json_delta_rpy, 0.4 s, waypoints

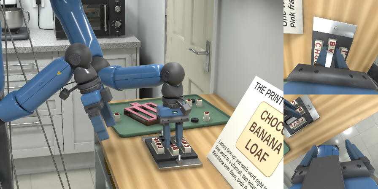R 405 -158 149, 34 6 -94, 17 -99 0, 94. L 558 25 49, 5 -7 -100, -87 -49 0, 28. Base. Camera 866 -1338 661, -28 91 -31, 96 29 0

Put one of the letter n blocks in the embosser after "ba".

{"right": {"position": {"x": -0.1, "y": 0.0, "z": 0.0}}, "left": {"position": {"x": 20.3, "y": 134.1, "z": 11.9}, "rotation": {"roll": 1.6, "pitch": 0.5, "yaw": -10.7}}, "base": {"forward": -0.1, "left": -0.1, "turn_left": 0.0}}
